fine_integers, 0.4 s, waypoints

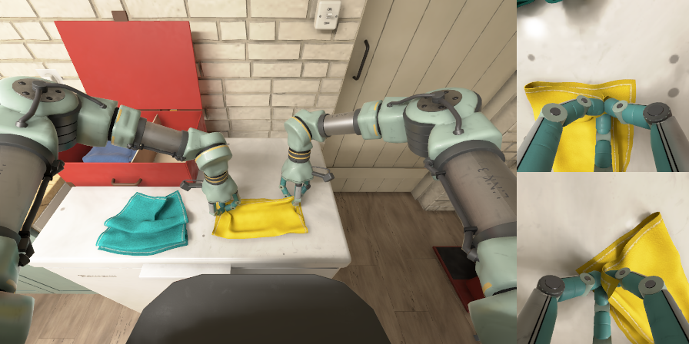R 501 -112 23, -28 0 -96, -48 87 14, 0, tips 0 -8 143, 7 4 143, -6 2 142. L 472 104 22, 1 -1 -100, 85 52 0, 1, tips 0 10 143, 7 -2 142, -8 -4 143. Base. Head 0 48. Camera 106 0 600, 66 0 -75, 0 -100 0
50058,-11175,2346,7358,-27654,-1062,0,0,-791,14325,709,384,14317,-637,250,14186,47217,10437,2241,15318,27310,-14,118,0,967,14306,660,-224,14184,-824,-392,14282,0,0,0,5,8386

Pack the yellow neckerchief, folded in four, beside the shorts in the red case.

50768,-11472,2141,7362,-27724,-1035,2834,0,-2904,14626,2517,1475,14619,-2538,1441,14588,48011,10732,1691,15330,27407,14,2720,0,2872,14617,2463,-1433,14588,-2435,-1400,14589,-2,12,0,6,8384
